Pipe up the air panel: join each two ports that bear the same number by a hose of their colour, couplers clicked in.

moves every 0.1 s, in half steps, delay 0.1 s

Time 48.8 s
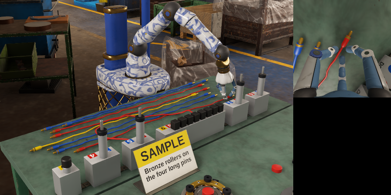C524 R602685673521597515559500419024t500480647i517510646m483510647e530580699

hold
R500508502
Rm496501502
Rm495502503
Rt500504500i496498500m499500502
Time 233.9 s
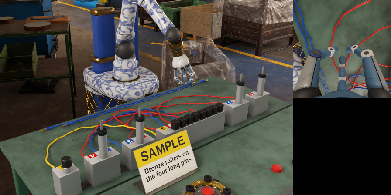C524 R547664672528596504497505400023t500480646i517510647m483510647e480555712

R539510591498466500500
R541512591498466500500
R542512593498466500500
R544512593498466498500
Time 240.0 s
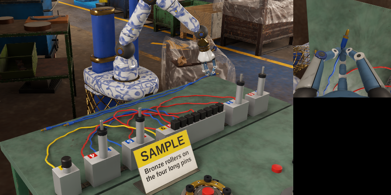C524 R586670716525596509526502404000t500489647i506504648m497504644e504563713

R525492460500534500500
R524494458500534500500
R524494458500536498500
R525496460502536498500
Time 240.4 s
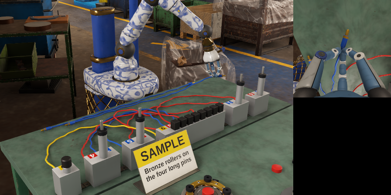C524 R592668706527596501496502400000t500489647i506504648m497504644e507564713

R525498460502534498500
R525498460500534498500
R524498458500536498500
R524500458500536500500
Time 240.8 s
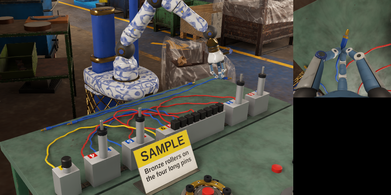C524 R597668697527596495469503405000t500489647i506504648m497504644e511566714

R524502458500534500500
R527502460500534498500
R524502458500536498500
R524504458500536498500
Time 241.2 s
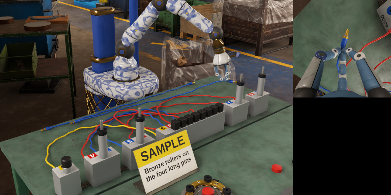C524 R603668687525596488444504417000t500489647i506504648m497504644e517570714

R525504460500534498500
R527506460500534498500e529528494
R525508460500536498500e531530492
R526510458500534498500
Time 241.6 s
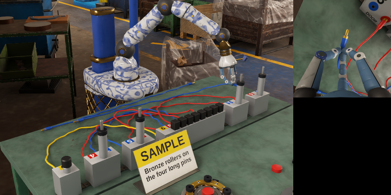C524 R608670678521596482424505435000t500489647i506504648m497504644e524576713

R528514458500532498500
R530520453498528498500
R528526456498518498500t500527483i469481471m524484479
R525530464
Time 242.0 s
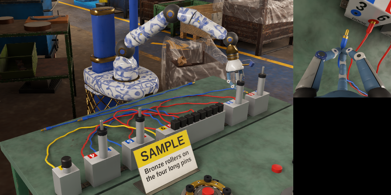C524 R615673668517596477412505454000t500489647i506504648m497504644e532585711

R515520480
Rt500525485i471483474m521485482
hold
hold
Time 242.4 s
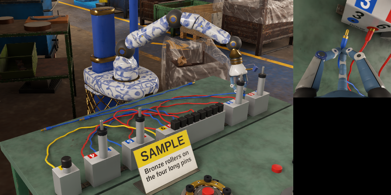C524 R617677664517596477411505455000t500489647i506504648m497504644e535591708

R503500490502502500500
R507500481502504500500
R509500480502504500500
R510498484
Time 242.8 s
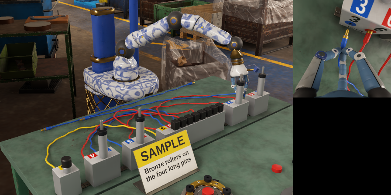C524 R619677661517596477410506457000t500489647i506504648m497504644e536593707

R510498486
R508500489
R508500489
R507500489
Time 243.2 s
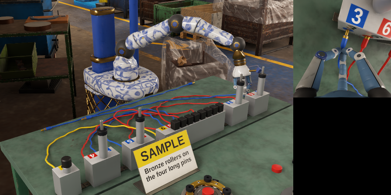C524 R621677659517596478410506457000t500489647i506504648m497504644e538597705

R507498489
R507498489t500529481i466480468m526482476
R505500489t500532477i463477460m530480469
Rt500536472i459476452m533478462
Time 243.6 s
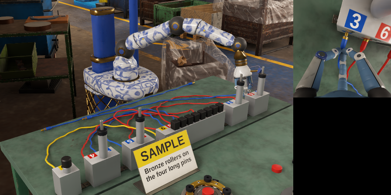C524 R621677658517596478410506457000t500489647i506504648m497505644e539599703

Rt500539468i457474445m536476456
Rt500541463i455473437m538475449
Rt500543460i455473433m539474445
R507498491
R510498484t500543461
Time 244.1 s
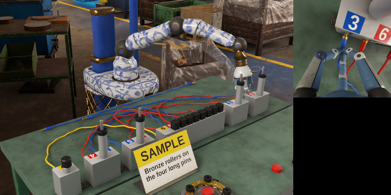C524 R622677657517596478410506457000t500490647i506504648m497504644e539600703

R513502476i455473434
R516504469
R514500472
R512498474t500542461m539474446
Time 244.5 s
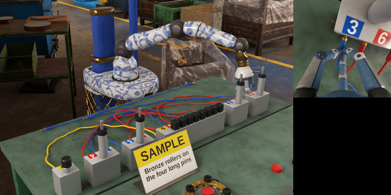C524 R623677655516596479410506457000t500490647i506504648m497505644e540604701

R509498479
hold
R503500490
R496500501
